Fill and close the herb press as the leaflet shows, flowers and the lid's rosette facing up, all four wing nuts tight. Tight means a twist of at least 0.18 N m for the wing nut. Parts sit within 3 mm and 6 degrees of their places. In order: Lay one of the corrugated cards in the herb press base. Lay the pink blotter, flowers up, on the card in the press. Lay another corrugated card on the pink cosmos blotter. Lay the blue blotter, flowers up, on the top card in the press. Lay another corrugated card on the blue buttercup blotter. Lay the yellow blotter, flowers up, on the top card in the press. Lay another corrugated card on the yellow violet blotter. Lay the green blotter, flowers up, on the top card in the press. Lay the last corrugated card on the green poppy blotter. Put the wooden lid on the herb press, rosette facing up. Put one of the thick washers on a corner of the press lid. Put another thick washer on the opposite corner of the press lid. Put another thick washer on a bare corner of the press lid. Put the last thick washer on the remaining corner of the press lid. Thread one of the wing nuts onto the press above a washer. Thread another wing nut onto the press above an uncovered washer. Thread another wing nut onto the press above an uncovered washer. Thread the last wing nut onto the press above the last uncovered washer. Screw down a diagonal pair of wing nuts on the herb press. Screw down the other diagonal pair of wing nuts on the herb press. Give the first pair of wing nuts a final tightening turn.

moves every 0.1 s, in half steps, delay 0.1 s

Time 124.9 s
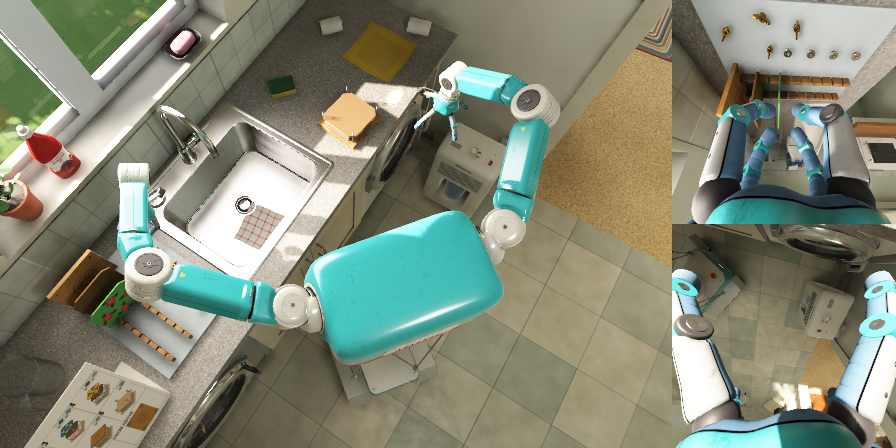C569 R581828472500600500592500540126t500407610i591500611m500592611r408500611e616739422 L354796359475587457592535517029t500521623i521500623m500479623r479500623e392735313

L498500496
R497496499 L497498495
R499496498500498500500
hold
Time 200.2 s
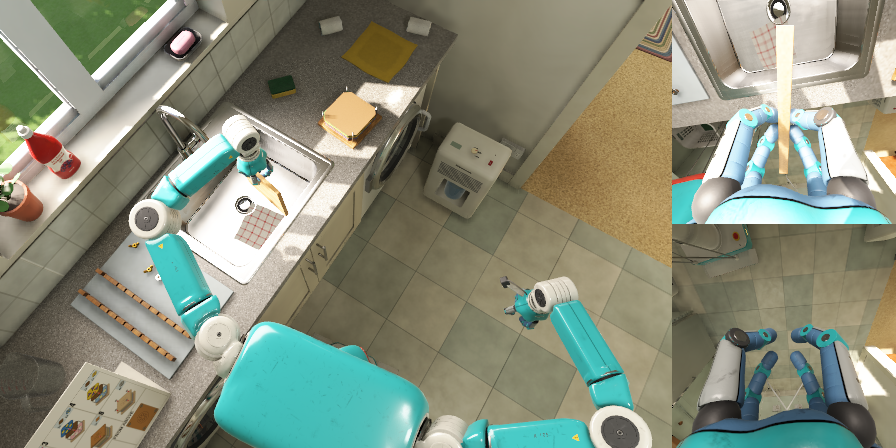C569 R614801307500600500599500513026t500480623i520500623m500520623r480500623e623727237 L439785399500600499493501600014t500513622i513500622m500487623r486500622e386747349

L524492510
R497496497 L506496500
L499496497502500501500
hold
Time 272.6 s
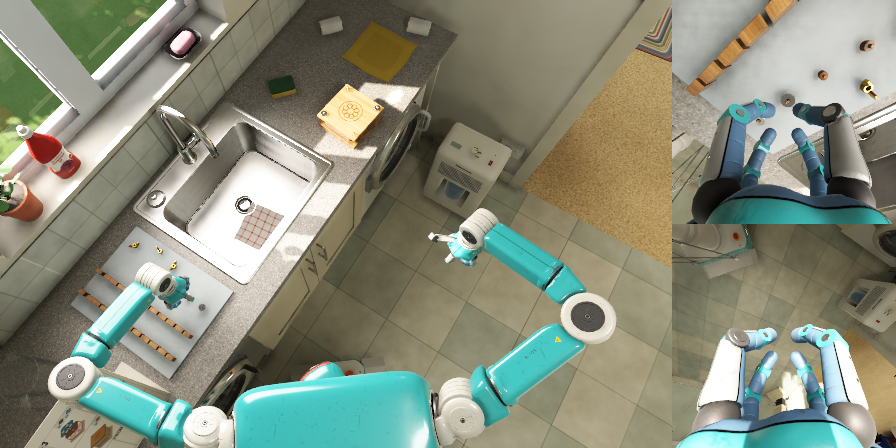C569 R577801345500600500580500560026t500480623i520500623m500520623r480500623e619727290 L374838322500600500408500540031t500522623i522500623m500478623r478500623e350761257

hold
hold
hold
hold
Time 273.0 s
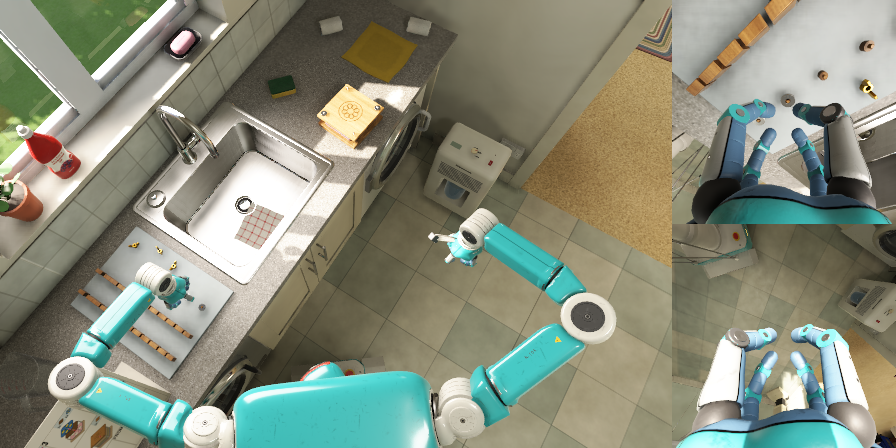C569 R577801345500600500580500560026t500480623i520500623m500520623r480500623e619727290 L374838322500600500408500540031t500522623i522500623m500478623r478500623e350761257

L501496498
hold
hold
hold
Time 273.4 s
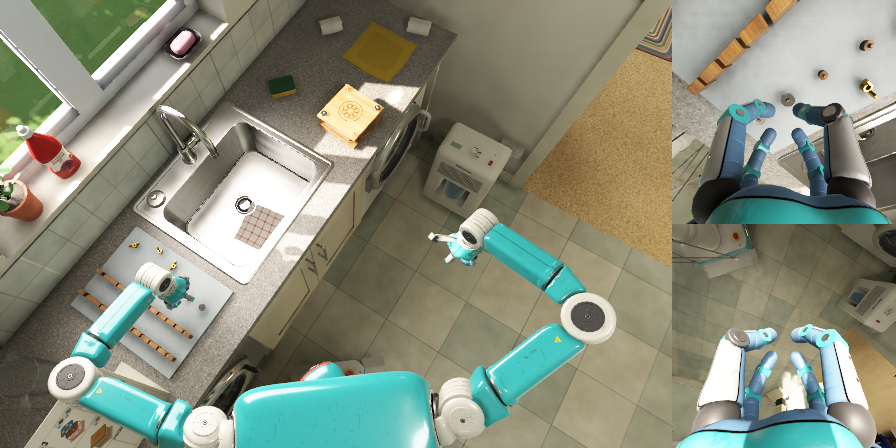C569 R577801345500600500580500560026t500480623i520500623m500520623r480500623e619727290 L374838322500600500408500540031t500522623i522500623m500478623r478500623e350761257

hold
hold
hold
hold
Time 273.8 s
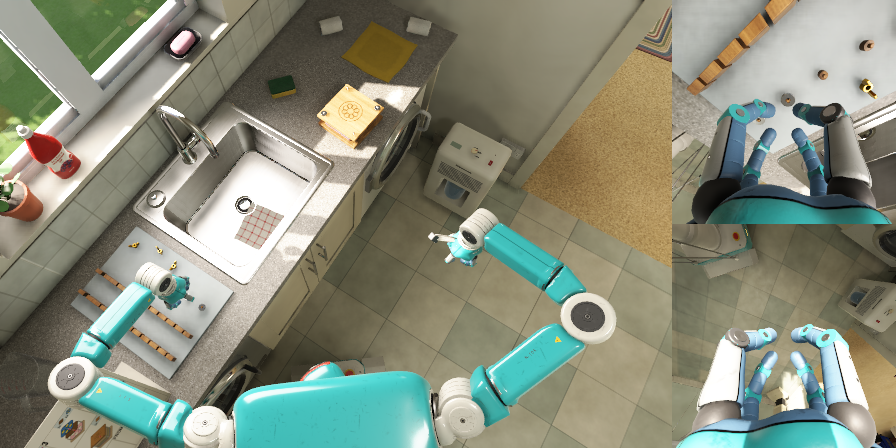C569 R577801345500600500580500560026t500480623i520500623m500520623r480500623e619727290 L374838322500600500408500540031t500522623i522500623m500478623r478500623e350761257

hold
L499514502
L497532505
L497546505498500499500
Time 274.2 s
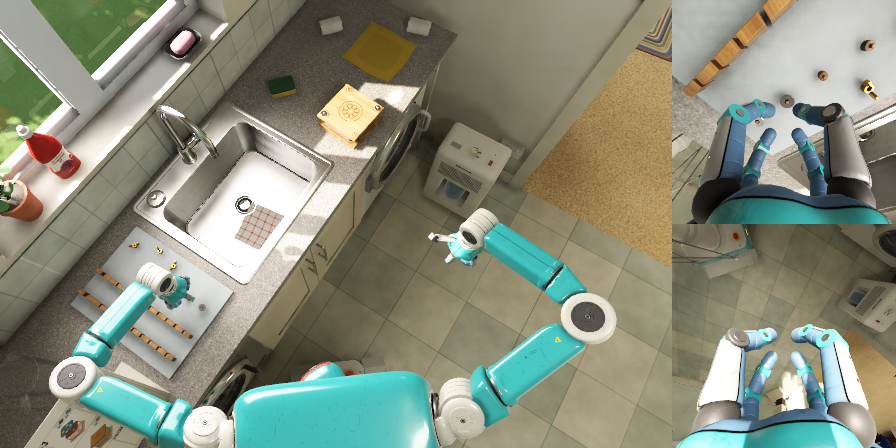C569 R577801345500600500580500560026t500480623i520500623m500520623r480500623e619727290 L374840323500600500408500540031t500522623i522500623m500478623r478500623e350762258

L500550504
L499544502
L500532500e506512513
L501516498
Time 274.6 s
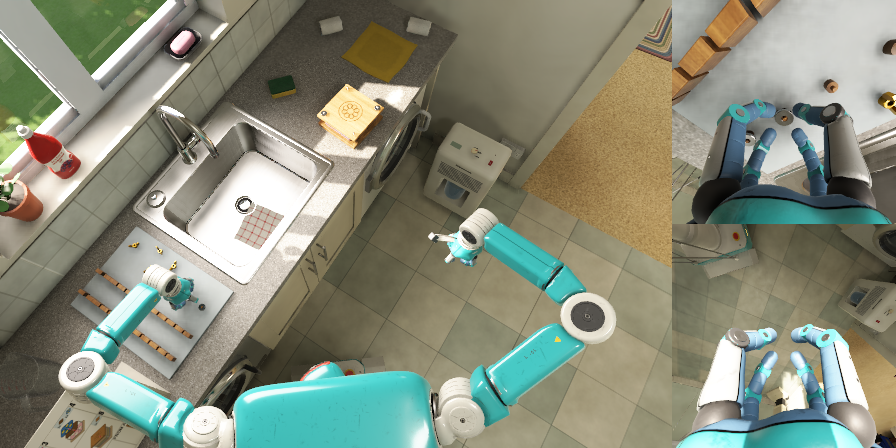C569 R577801345500600500580500560026t500480623i520500623m500520623r480500623e619727290 L374850324501600499408501539031t500522623i522500623m500478623r478500623e351768260

hold
L499498497
hold
Lt500496500i496500500m500504500r503500500
Lt500495500m500505500r504500500
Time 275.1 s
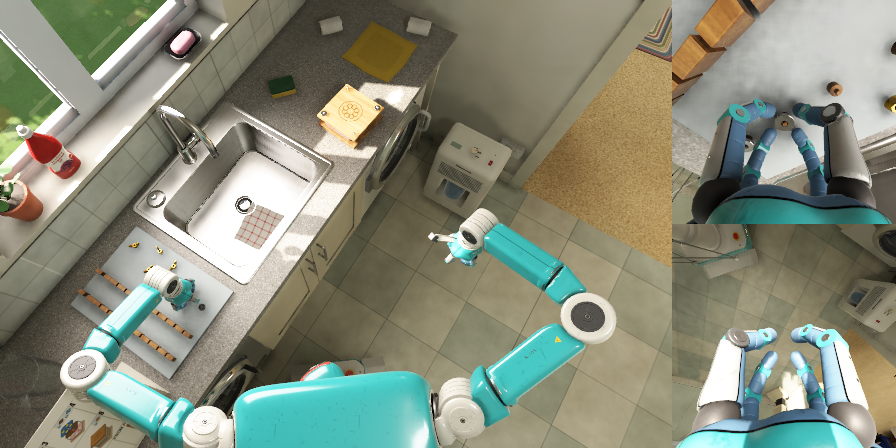C569 R577801345500600500580500560026t500480623i520500623m500520623r480500623e619727290 L374852324500600500408501540031t500522623i522500623m500478623r478500623e352768261

Lt500495500i495500500r504500500
Lt500495500i495500500m500505500r505500500
Lt500495500i495500500m500505500r504500500
Lt500499500i495500500m500505500r505500500
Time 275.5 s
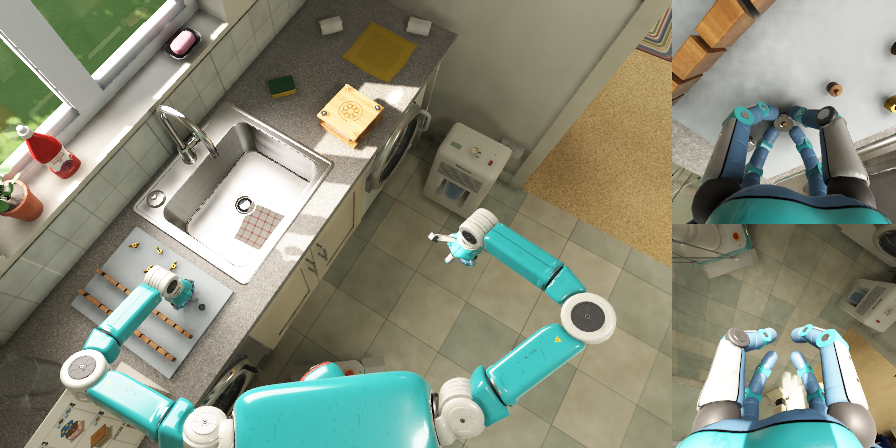C569 R577801345500600500580500560026t500480623i520500623m500520623r480500623e619727290 L374852324500600500408500540020t500516624i517500623m500483623r483500623e352768261

Li500500499m500501500r505500500
Lt500497499i497500499m500502499r501500500
Lt500492497i491500496m500508496r506500497
Lt500489495i486500493m500513493r511500493
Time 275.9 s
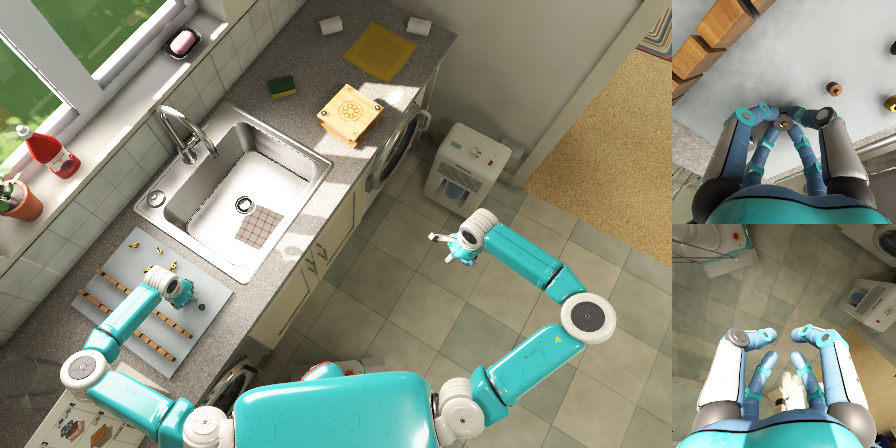C569 R577801345500600500580500560026t500480623i520500623m500520623r480500623e619727290 L374852324500600500408500539018t500516624i517500624m500484624r485500624e352768261

hold
Li487500494
Lr510500495
hold
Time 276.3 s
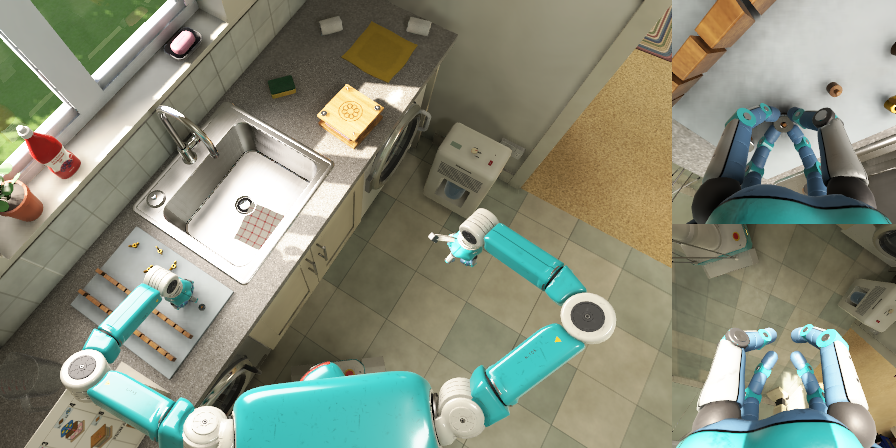C569 R577801345500600500580500560026t500480623i520500623m500520623r480500623e619727290 L374852324500600500408500540016t500515623i515500623m500486623r486500622e352768261

hold
L501476498
L501450498
L504416500
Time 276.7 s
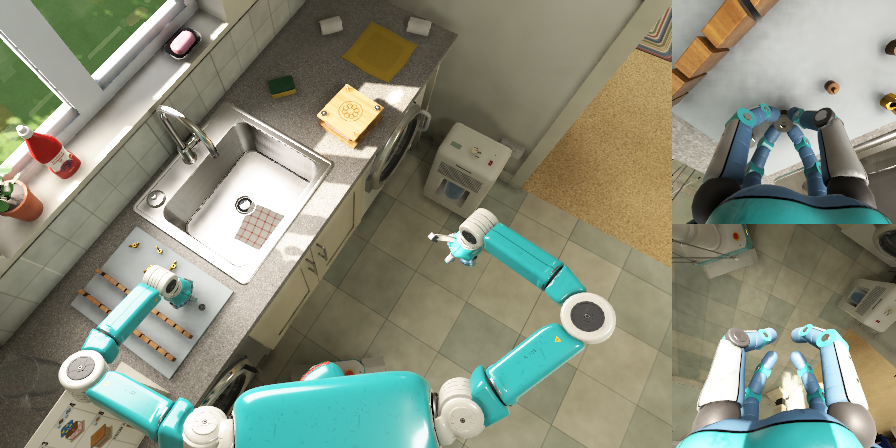C569 R576801345500600500580500560026t500480623i520500623m500520623r480500623e619727290 L374849324500600500408500540016t500515623i515500623m500486623r486500622e351767261

L508392503500502500500
L518380509500504500500
L529378518500506500500
L535378523499508502500
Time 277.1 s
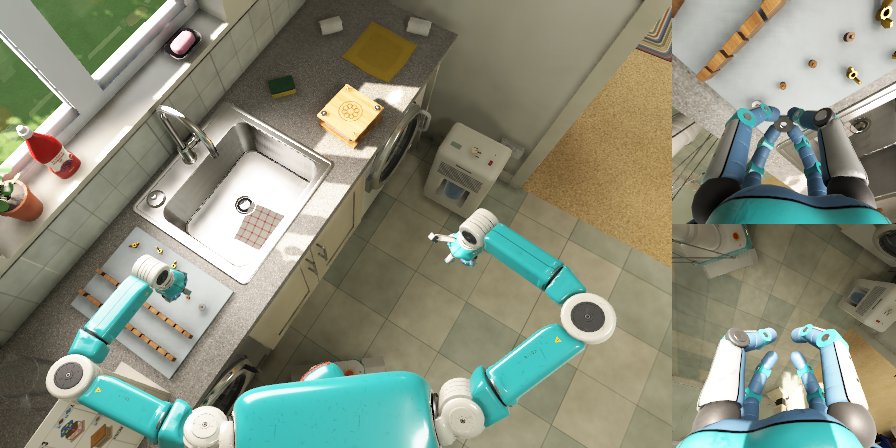C569 R577801345500600500580500560026t500480623i520500623m500520623r480500623e619727290 L376826326500600500409500541016t500515623i515500623m500486623r486500622e351758259

L539382525499508502500
L539386525500508500500
L536392521500508500500
L528414516500506500500
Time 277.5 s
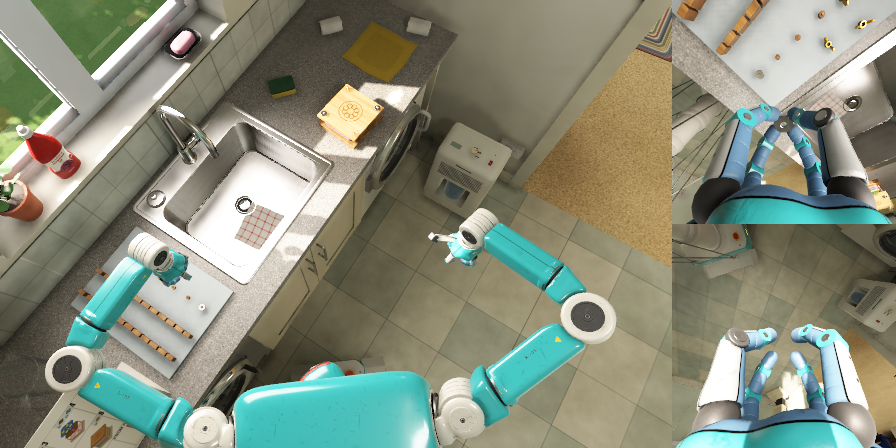C569 R577801345500600500580500560026t500480623i520500623m500520623r480500623e619727290 L384801332500600500412500547016t500515623i515500623m500486623r486500622e354751265

L520442510
L508470505
hold
hold
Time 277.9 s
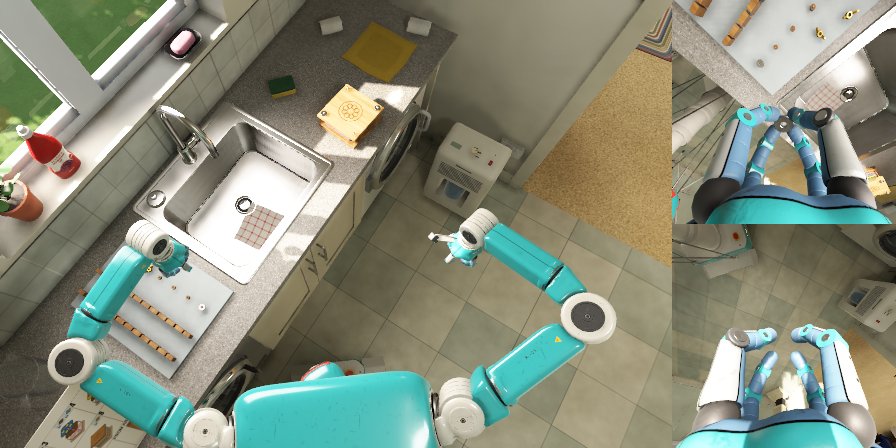C569 R577801345500600500580500560026t500480623i520500623m500520623r480500623e619727290 L388790334499600500413500549016t500515623i515500623m500486623r486500622e357747269

L501498498
hold
B505500494
B512500485
B521499471
R502500504 L501500506 B529498458
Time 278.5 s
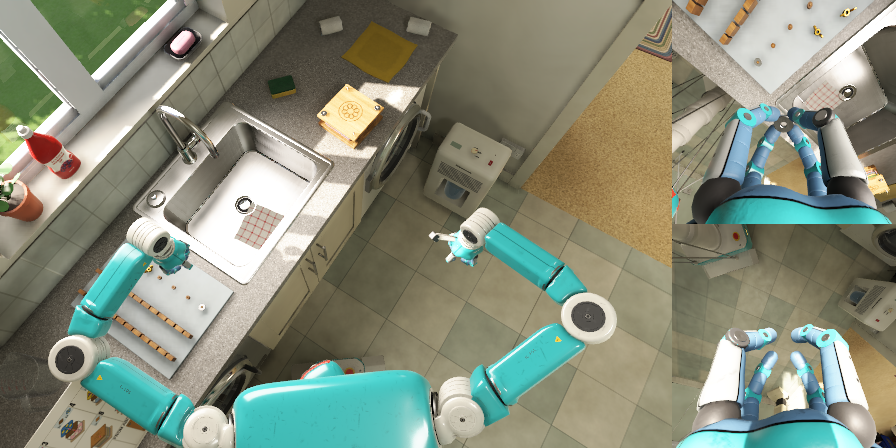C569 R577800346500600500581500559026t500480623i520500623m500520623r480500623e619727291 L389790337500600500413500550016t500515623i515500623m500486623r486500622e357747273

R503500502 L504498505500502500500 B537497448
L503498504 B544496442
B550495438
R502500501 L501500503 B555493435
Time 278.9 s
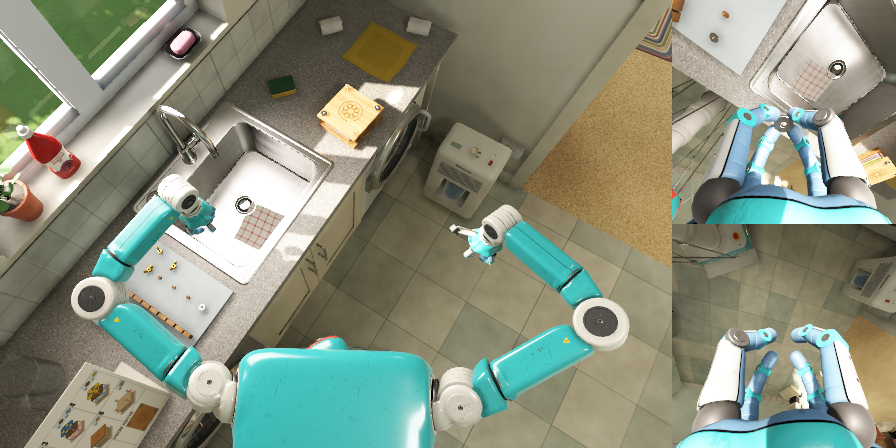C569 R592801348500600500588500547026t500480623i520500623m500520623r480500623e625727287 L404790367500600500422500563016t500515623i515500623m500486623r486500622e363747309

Lm501511495 B558491434
B561490436
B561489441
B560487444
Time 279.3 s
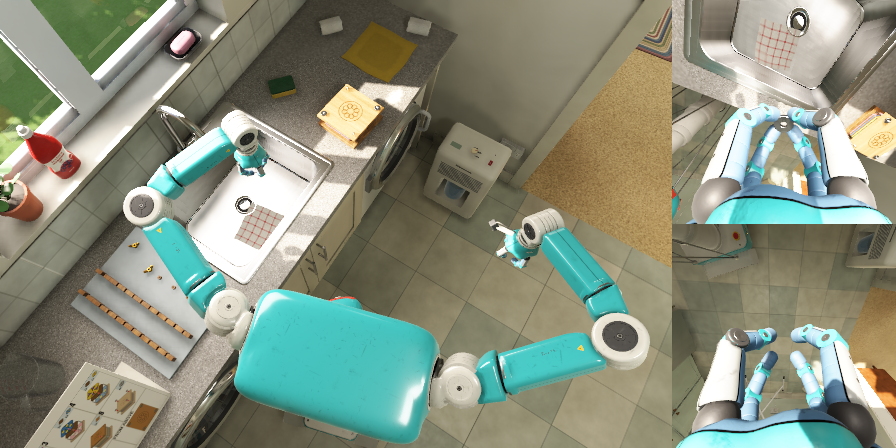C569 R616801346500600500597500524026t500480623i520500623m500520623r480500623e633727279 L438790411500600500440500580016t500515623i515500623m500485623r486500622e384747364

B558485447
R502498500 B554484452
B549482457
B543481466
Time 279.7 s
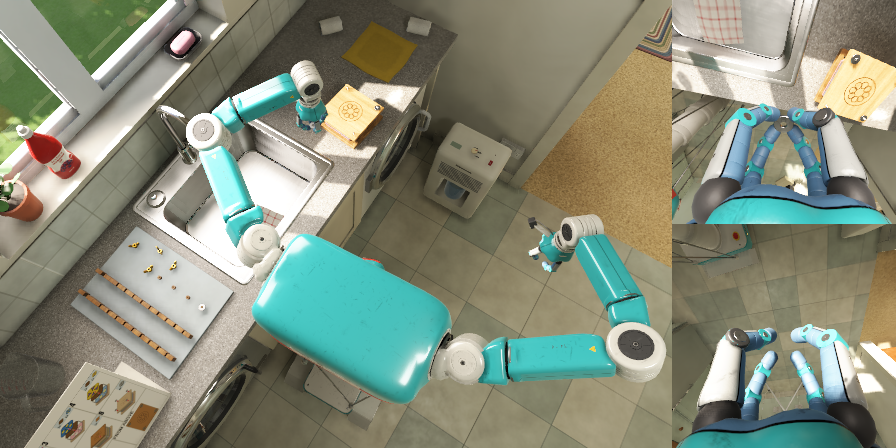C569 R637801343500600500600500501026t500480623i520500623m500520623r480500623e638727273 L479791446500600500459500591016t500514623i515500623m500485623r486500622e415747412

B537479474
L497496496m501512495r509500496 B530478483
R498496498 B521477494
L492494493 B513475504
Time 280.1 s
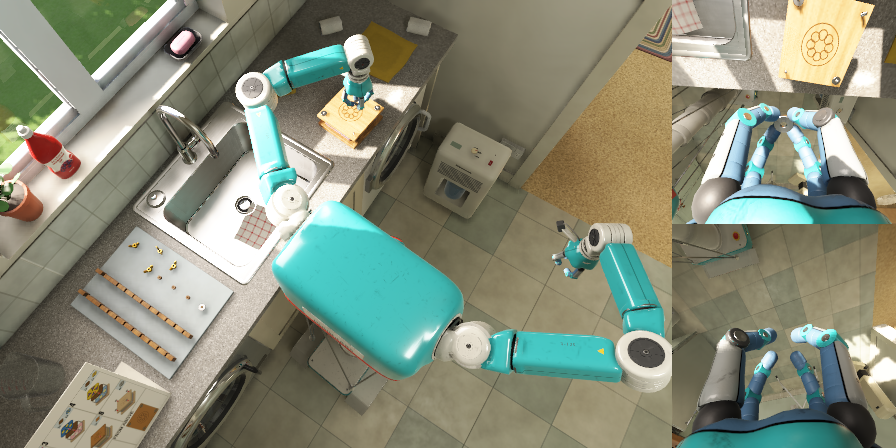C569 R651801339499600500599501486026t500480623i520500623m500520623r480500623e641727269 L510791465500600500473500596016t500514623i515500623m500485623r486500622e441747440

R495494495 Lm501512494 B506474515
hold
hold
hold
